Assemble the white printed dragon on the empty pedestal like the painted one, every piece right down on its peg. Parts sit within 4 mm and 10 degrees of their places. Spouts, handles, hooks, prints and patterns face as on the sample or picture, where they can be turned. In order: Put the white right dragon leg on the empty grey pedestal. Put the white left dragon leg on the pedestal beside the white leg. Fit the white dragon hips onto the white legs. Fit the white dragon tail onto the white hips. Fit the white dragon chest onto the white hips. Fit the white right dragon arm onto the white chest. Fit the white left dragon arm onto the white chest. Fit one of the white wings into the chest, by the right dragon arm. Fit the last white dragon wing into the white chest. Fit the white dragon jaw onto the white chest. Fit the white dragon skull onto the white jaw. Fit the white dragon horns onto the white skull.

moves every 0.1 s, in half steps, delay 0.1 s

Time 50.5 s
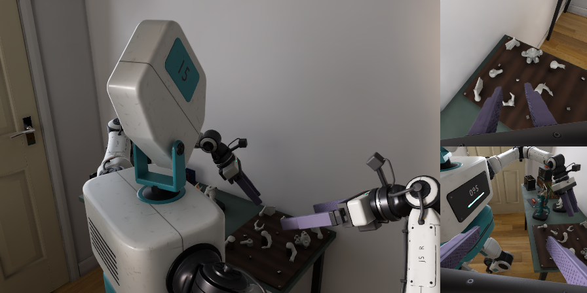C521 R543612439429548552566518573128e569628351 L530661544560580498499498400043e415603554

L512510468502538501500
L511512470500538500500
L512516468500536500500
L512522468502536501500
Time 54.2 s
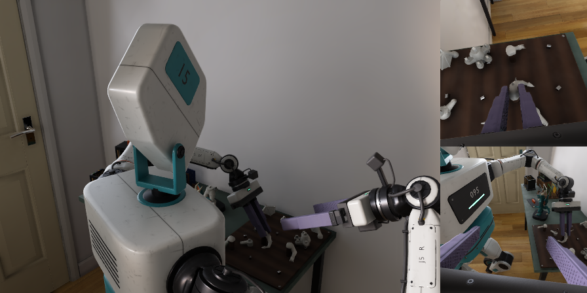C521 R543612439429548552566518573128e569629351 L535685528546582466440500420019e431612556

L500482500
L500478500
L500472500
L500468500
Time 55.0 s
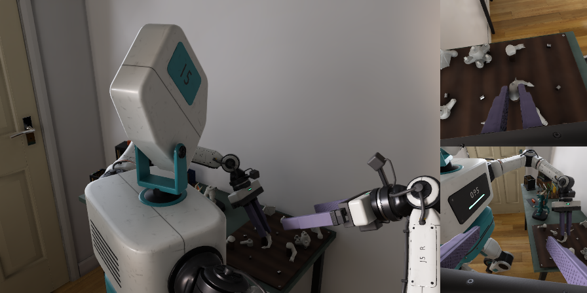C521 R544612440429548552566518573128e569629351 L535685528544583466440499420019e432612556

hold
L498496499498500499500
hold
hold
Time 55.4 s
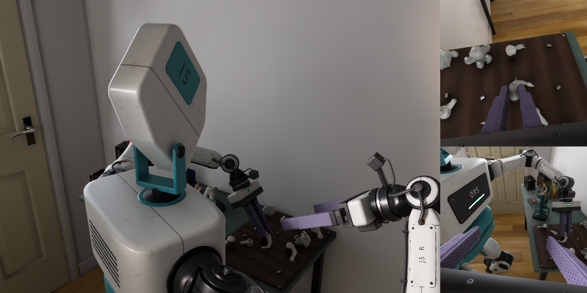C521 R543612439429548552566518573128e569629351 L535685528545583466440500420019e432612556

L502488501498500495500
L504480499
L509472499498500493500
L511464500499498491500
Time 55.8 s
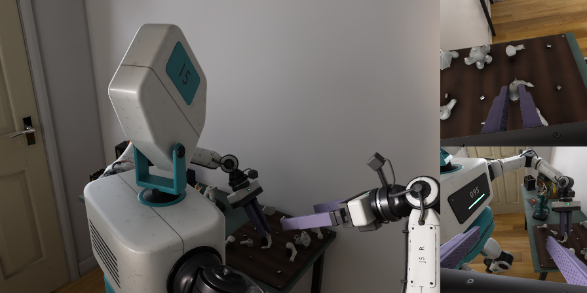C521 R543612439429548552566518573128e569629351 L535685528546582465440500420019e431613556

L513460500
L513456498
hold
hold
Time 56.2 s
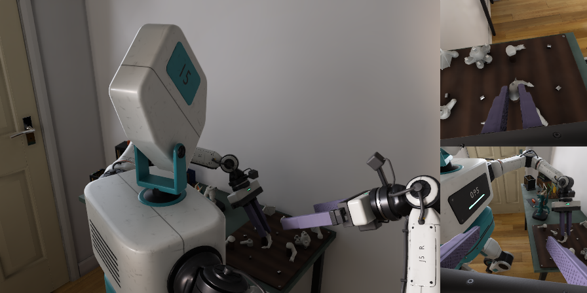C521 R544612440429548552566518573128e569629351 L535685528545582466440500420019e431613556

hold
L515454499
hold
hold
hold
hold
L515452499
hold
hold
hold
hold
L515450499
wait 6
L515450499498498487500
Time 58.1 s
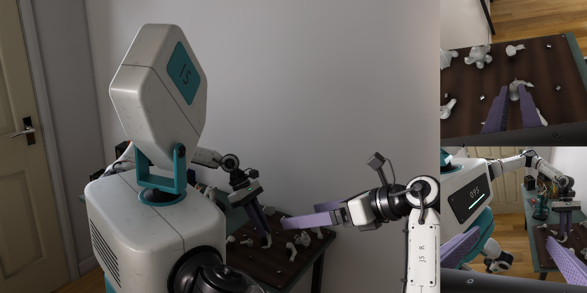C521 R544612440429548552566518573128e569629351 L535685528545583466440499420019e432612556

L515448499
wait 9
L516448497
hold
hold
L518446498
hold
hold
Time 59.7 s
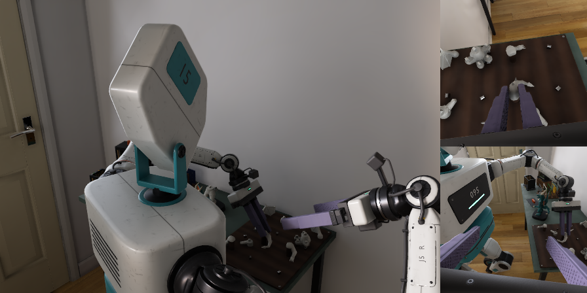C521 R544612440429548552566518573128e569629351 L535685528545582466440499420019e431612556

L518444498
hold
hold
L518446498498500487500
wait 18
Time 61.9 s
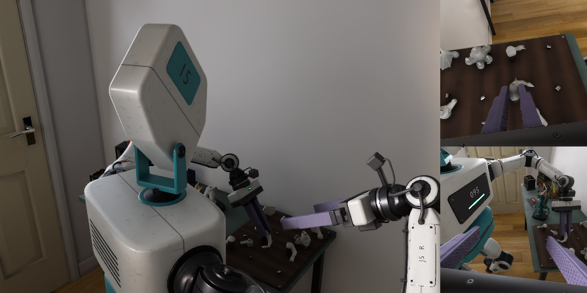C521 R544612440429548552566518573128e569629351 L535684528545582466440500420019e431612556

hold
hold
hold
hold
hold
hold
hold
hold
hold
hold
hold
hold
hold
L518446498
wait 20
L518446498
hold
hold
hold
hold
hold
hold
hold
hold
hold
hold
hold
hold
hold
hold
L518446498
hold
hold
hold
hold
hold
hold
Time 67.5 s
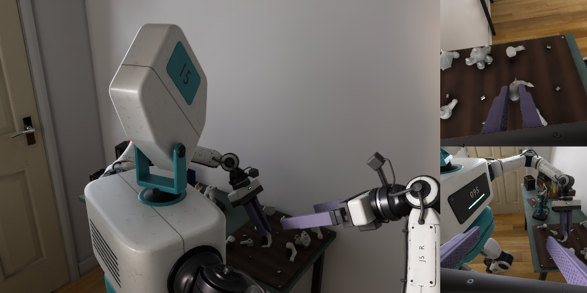C521 R544612440429548552566518573128e569629351 L535684528545582466440500420019e431612556

hold
hold
hold
hold
hold
hold
hold
L518446498
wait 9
L518446498
hold
hold
hold
hold
hold
hold
hold
hold
L518446498
hold
hold
hold
hold
hold
hold
L518446498
hold
hold
hold
hold
hold
hold
L518446498
hold
hold
hold
hold
hold
L518446498
hold
hold
hold
hold
hold
L518446498
hold
hold
hold
hold
hold
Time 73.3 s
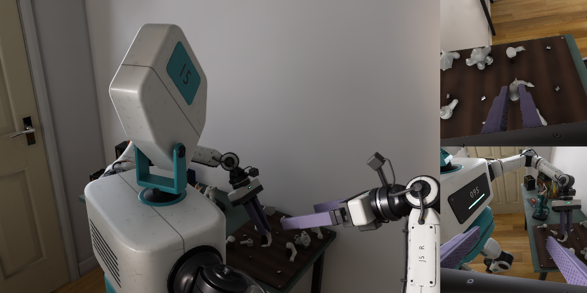C521 R544612440429548552566518573128e569629351 L535683528545582466440500420019e431612556

L518444498
hold
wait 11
L516450497
L513452498498500489500
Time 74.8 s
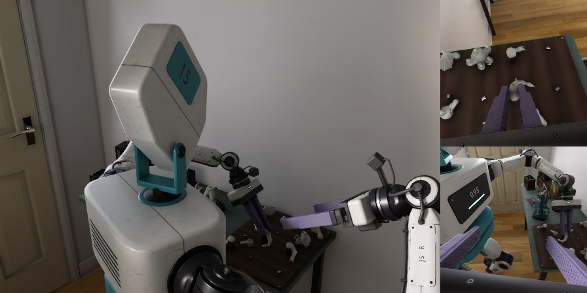C521 R544612440429548552566518573128e569629351 L535683528545582466440500420019e431612556

hold
hold
hold
hold
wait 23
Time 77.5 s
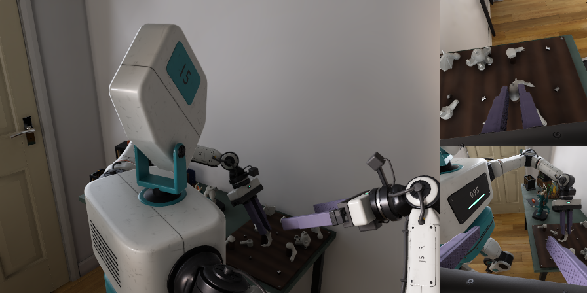C521 R544612440429548552566518573128e569629351 L535683528545582465440500420019e431612556

hold
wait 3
L514456497
hold
hold
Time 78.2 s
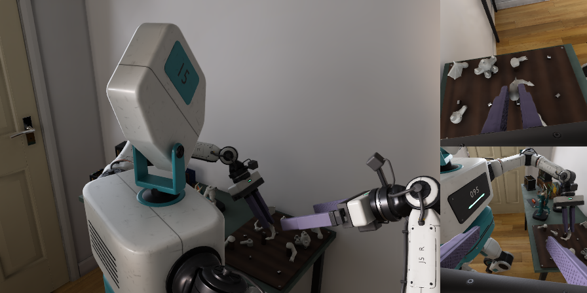C521 R543612439429548552566518573128e569629351 L537676527550580465440502420019e430611556

hold
hold
hold
hold
hold
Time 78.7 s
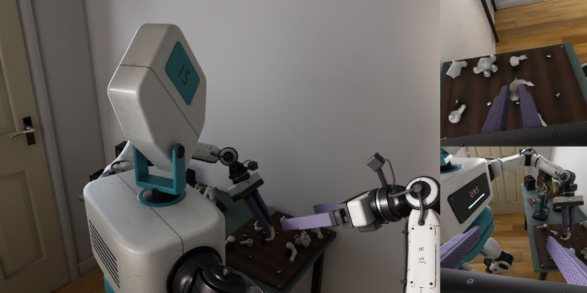C521 R543612439429548552566518573128e569629351 L537677528549580465440502420019e430611556

R500498500 L499484504500498500500
L495468509500494500500
L483458524501486503500
L472456543501476503500
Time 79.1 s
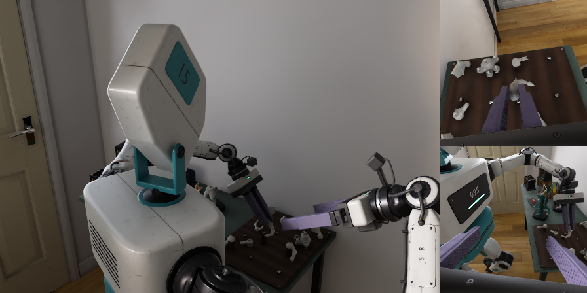C521 R543612439429548552566518573128e569629351 L536672529550580467443502418019e429610556

L463460555501470503500
L458470561501466503500
L458478563501464504500e448490490
L458484563501464504500
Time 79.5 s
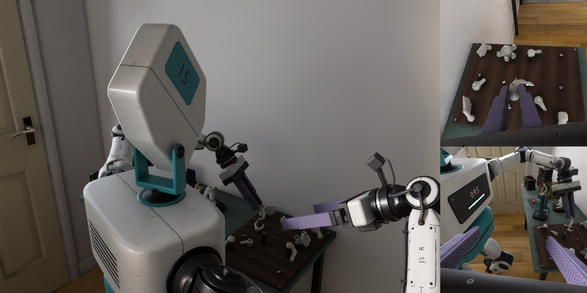C521 R543612439429548552566518573128e569629351 L528665542555581480464502407019e417608555

L457490565502464505500
L455496565502464505500
L457498565501464504500
L458498563501464504500
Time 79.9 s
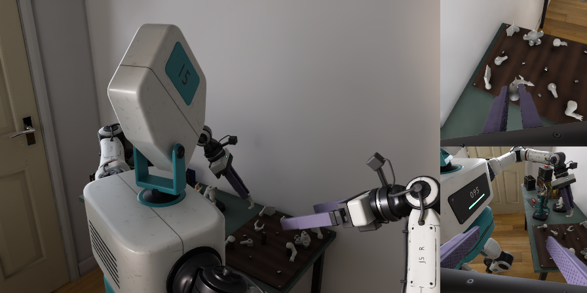C521 R543612439429548552566518573128e569629351 L518663556556583497491502400019e407608553

L457500565501462504500
L457500565501462503500
L457500565501464503500
L458500563501464504500
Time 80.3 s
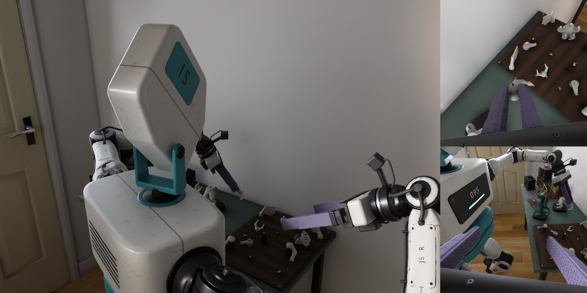C521 R543612439429548552566518573128e569629351 L509663571552584512520502402019e400610551

L458500563501464504500
L457500565499464504500
L455506565499462504500
L456514563499464504500
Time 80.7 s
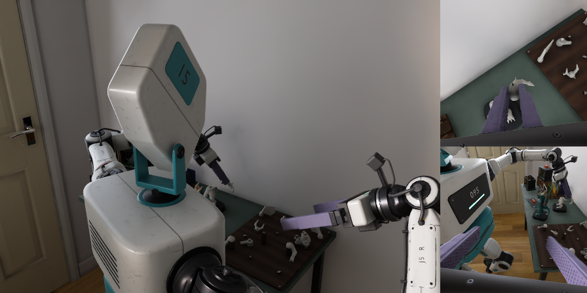C521 R543612439429548552566518573128e569629351 L499663585545586525546502411019e397612549

L466526553499470504500
L475536540499478502500
L486534520502488501500
L494526504
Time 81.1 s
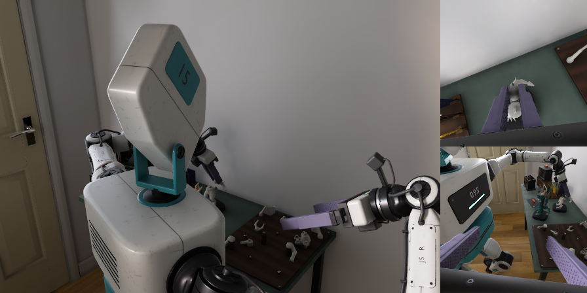C521 R543612439429548552566518573128e569629351 L493669596537587533563502423019e397613549

L500514500500500500500
L502506501
hold
L501500498
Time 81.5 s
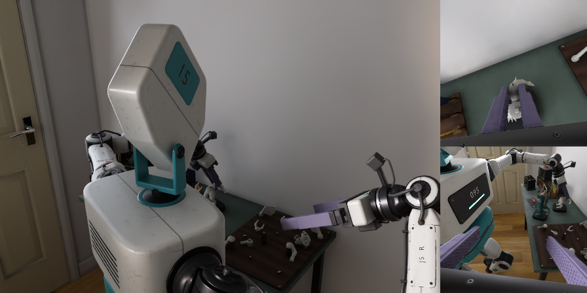C521 R543612439429548552566518573128e569629351 L492672596537587533564502423019e397613549

hold
hold
L500502500
L503506499497502501500
L503508499
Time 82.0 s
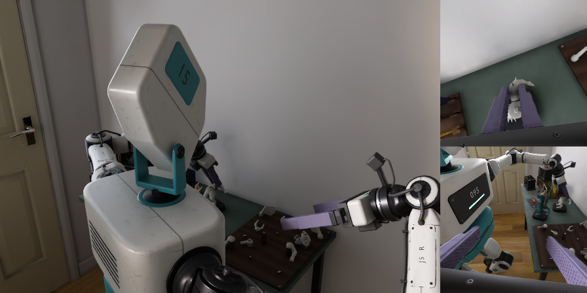C521 R543612439429548552566518573128e569629351 L492672596537587533564502423019e397613549

L500508500501500498500
L497508501505500493500
L496510499506500494500
L494512498495500507500e511490504
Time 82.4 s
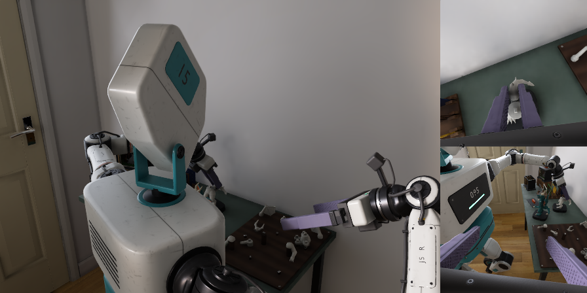C521 R543612439429548552566518573128e569629351 L493674596540585534563502422019e396614549

L494516498485500518500e538476514
L496514499495500507500e509494505
L493512495508498490500
L493514495500498500500
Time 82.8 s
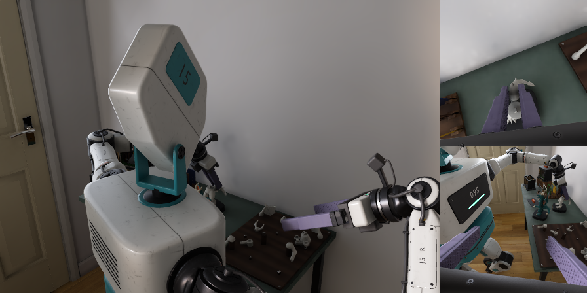C521 R543612439429548552566518573128e569629351 L493674596536588532563502422019e398612550

L494514498486500516500
L498514499496500505500
L496510499511500487500
L496510499501500498500
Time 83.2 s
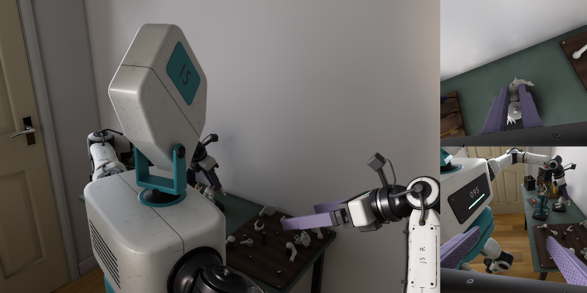C521 R543612439429548552566518573128e569629351 L492675596537587533564503423019e398612550

L498514499486498514500
L501514498496498505500
L499510497510500489500
L496512499501500498500
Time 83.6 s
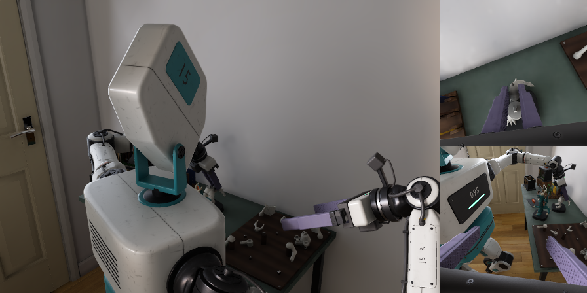C521 R543612439429548552566518573128e569629351 L492675596536587534564503423019e398613550

L498516499486500514500
L498514499496500505500
L499510497510500489500
L497510497501500498500
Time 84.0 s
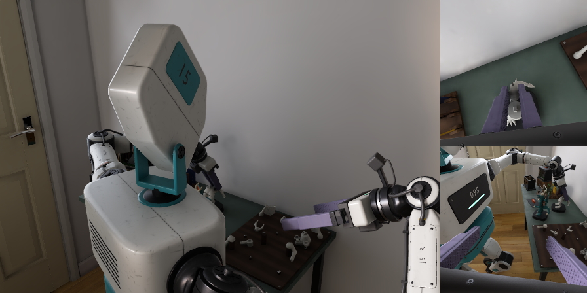C521 R543612439429548552566518573128e569629351 L492676596535588532564503423019e398613550

L498512499486500514500
L498512499496500505500
L498508499511500487500
L496506499505500491500
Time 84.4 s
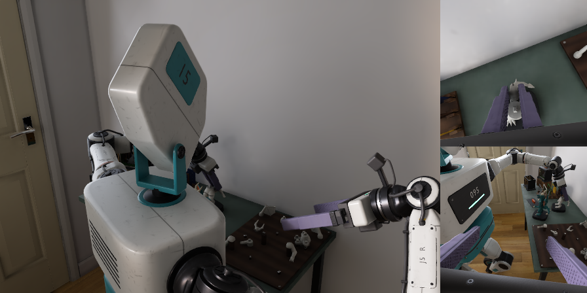C521 R543612439429548552566518573128e569629351 L492676596537587534564503423019e398613550

L498506499494500504500
L502504501495500509500
L502500501
L502498501500500500500
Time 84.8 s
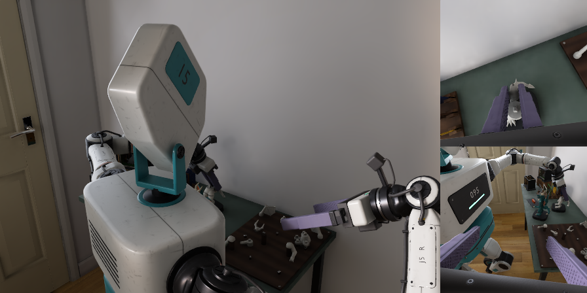C521 R543612439429548552566518573128e569629351 L492676596536587533564503423019e397613549

hold
hold
hold
L498498499505500493500
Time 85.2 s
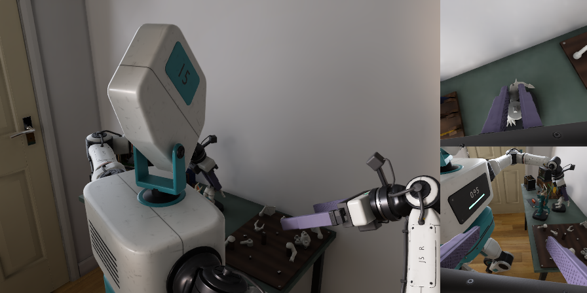C521 R543612439429548552566518573128e569629351 L492676596536587533564503423019e397613549

L495496496509500488500
L493496495509500486500
L495496496509500488500
L497498497505500493500
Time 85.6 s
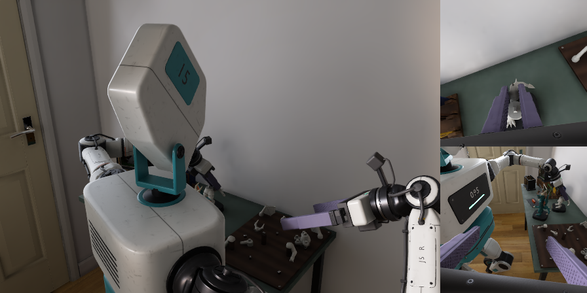C521 R543612439429548552566518573128e569629351 L492675596544581538564502423019e391615547

hold
L498502499
hold
hold
L498506499
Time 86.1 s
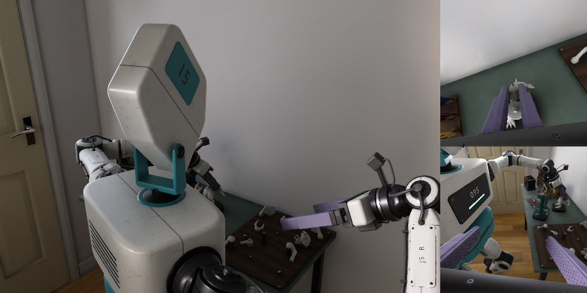C521 R543612439429548552566518573128e569629351 L491675595546580539564502423019e389616545

L496510499497500503500
L494514498
L494516498497498503500
L494516498495498502500
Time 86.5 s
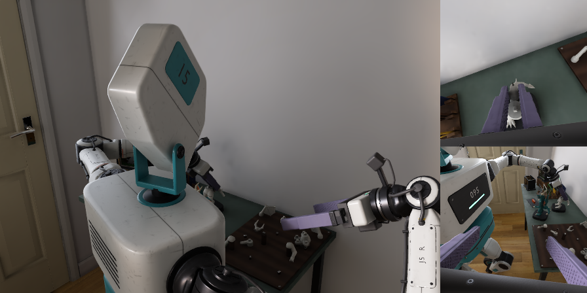C521 R543612439429548552566518573128e569629351 L491675595545580539564501423019e389616546

L494516498493498502500
hold
hold
L496512499497500503500
